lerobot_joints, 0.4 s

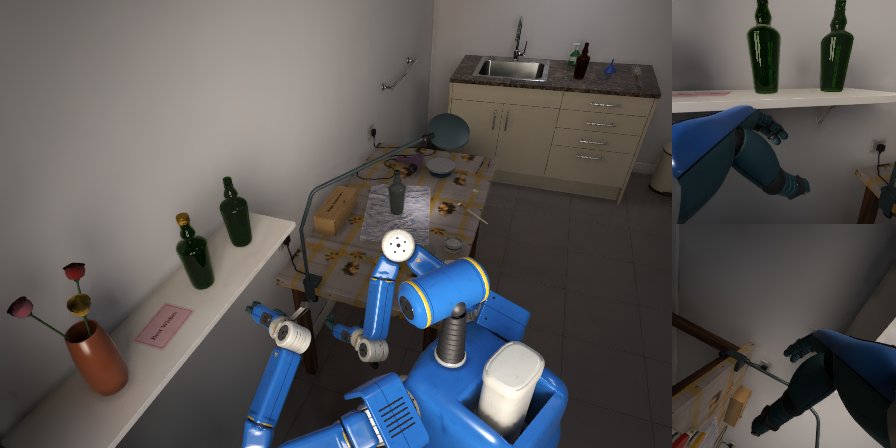R joints 127 16 -112 127 -125 99 -104, 468 -9 205, 60 -72 -36, 77 64 0, 96, tips 15 -11 123, 21 104 124, 4 104 125. L joints 36 74 -2 136 49 -80 100, 543 229 383, 57 -48 -66, -79 -54 -29, 67, tips 15 -6 124, 21 -87 126, 4 -88 125. Torso joints 516. Base. Camera -342 654 1398, 63 -50 -59, -66 -75 -7
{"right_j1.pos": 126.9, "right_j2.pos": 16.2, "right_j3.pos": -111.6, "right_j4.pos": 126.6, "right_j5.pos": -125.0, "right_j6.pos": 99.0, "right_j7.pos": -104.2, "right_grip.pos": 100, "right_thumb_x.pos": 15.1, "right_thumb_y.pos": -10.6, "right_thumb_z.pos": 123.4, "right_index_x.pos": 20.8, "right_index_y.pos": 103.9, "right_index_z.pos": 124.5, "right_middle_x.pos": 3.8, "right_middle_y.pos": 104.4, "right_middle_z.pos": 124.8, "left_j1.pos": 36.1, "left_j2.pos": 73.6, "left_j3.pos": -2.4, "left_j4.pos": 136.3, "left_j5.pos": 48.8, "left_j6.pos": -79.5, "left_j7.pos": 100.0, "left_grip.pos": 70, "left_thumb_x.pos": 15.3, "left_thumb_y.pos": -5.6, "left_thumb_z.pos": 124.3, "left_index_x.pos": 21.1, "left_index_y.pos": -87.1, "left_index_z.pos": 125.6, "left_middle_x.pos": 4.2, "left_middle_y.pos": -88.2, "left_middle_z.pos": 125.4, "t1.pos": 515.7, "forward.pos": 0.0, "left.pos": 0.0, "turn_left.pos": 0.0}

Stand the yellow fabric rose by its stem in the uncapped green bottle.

{"right_j1.pos": 126.9, "right_j2.pos": 16.3, "right_j3.pos": -111.7, "right_j4.pos": 126.5, "right_j5.pos": -125.1, "right_j6.pos": 98.9, "right_j7.pos": -104.3, "right_grip.pos": 100, "right_thumb_x.pos": 15.2, "right_thumb_y.pos": -10.5, "right_thumb_z.pos": 123.5, "right_index_x.pos": 20.6, "right_index_y.pos": 104.4, "right_index_z.pos": 125.4, "right_middle_x.pos": 3.8, "right_middle_y.pos": 105.0, "right_middle_z.pos": 125.4, "left_j1.pos": 26.9, "left_j2.pos": 76.6, "left_j3.pos": 23.3, "left_j4.pos": 137.0, "left_j5.pos": 60.6, "left_j6.pos": -82.5, "left_j7.pos": 97.6, "left_grip.pos": 34, "left_thumb_x.pos": 15.3, "left_thumb_y.pos": -23.2, "left_thumb_z.pos": 124.4, "left_index_x.pos": 21.1, "left_index_y.pos": -68.5, "left_index_z.pos": 125.6, "left_middle_x.pos": 4.2, "left_middle_y.pos": -68.9, "left_middle_z.pos": 125.4, "t1.pos": 515.7, "forward.pos": 0.0, "left.pos": 0.0, "turn_left.pos": 0.0}
